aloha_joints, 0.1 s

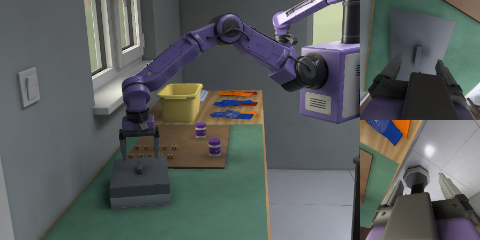R joints 156 0 15 94 14 -74 38, 513 -151 241, 0 0 -100, 0 -100 0, 94. L joints 154 45 -68 73 40 -71 -95, 246 750 124, 14 -7 -99, -50 -87 -1, 89. Torso joints 709. Base. Camera -914 1364 604, 80 -53 -28, -56 -83 -5
[2.696, 0.793, -1.181, 1.268, 0.702, -1.245, -1.666, 0.95, 2.720, 0.001, 0.263, 1.644, 0.237, -1.287, 0.657, 1.00, 0.709, 0.000, 0.000, 0.000]

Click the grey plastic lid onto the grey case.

[2.738, 0.581, -1.283, 1.483, 0.801, -1.276, -1.727, 1.00, 2.720, 0.002, 0.263, 1.645, 0.236, -1.286, 0.655, 1.00, 0.709, 0.000, 0.000, 0.000]
